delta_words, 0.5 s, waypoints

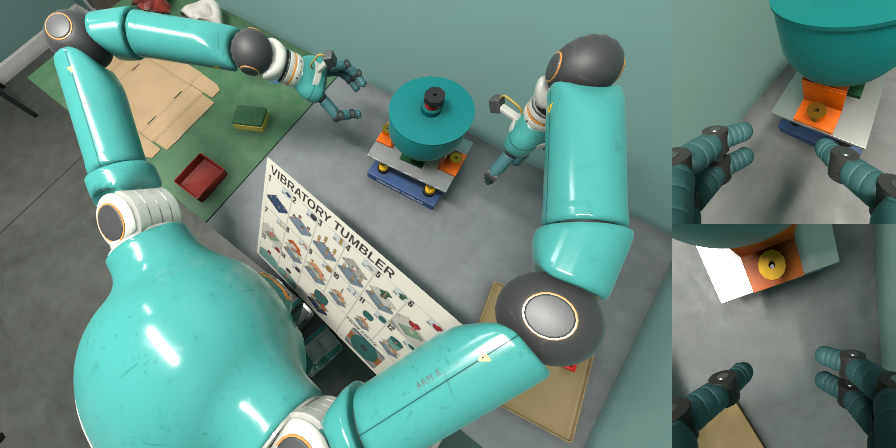R 266 546 298, 0 100 0, 74 0 68, 50, tips 0 -34 146, 12 33 147, -12 33 147. L -12 538 481, 75 65 8, -9 22 -97, 50, tips 0 34 146, 12 -33 147, -12 -33 147. Base. Camera 728, -10 94 33, 99 10 0

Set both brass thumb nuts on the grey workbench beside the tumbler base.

R left 35 down 20 away 20 tipaway 29 tipleft 13 open 1t500500500i500500500m500500500 L right 30 down 25 near 30 ccw 1 close 1t500500500i500500500m500500500 B500500500
